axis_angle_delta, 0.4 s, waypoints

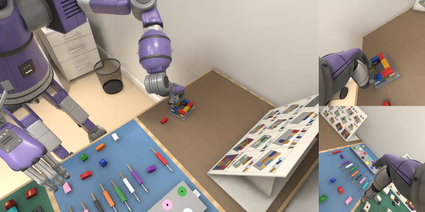R 417 -207 225, 0 0 -100, 100 0 0, 96, tips 15 -12 123, 21 106 124, 4 106 125, -13 107 122. L 516 285 24, 1 1 -100, -10 -99 -1, 0, tips 17 -39 102, 19 -58 103, 7 -43 71, -10 -40 63. Base. Camera 765 -229 655, -37 55 -75, 85 52 -4

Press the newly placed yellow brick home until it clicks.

right position: 0.2 0.1 0.0; rotation: -0.41 0.81 0.41 0.1
left position: -0.2 0.1 -0.2; rotation: -0.36 0.88 -0.30 1.0; thumb: 0.1 -0.1 0.2; index: 0.0 0.2 0.3; middle: 0.0 0.0 -0.4; ring: 0.0 0.0 -0.4
base: 0.0 0.0 0.0
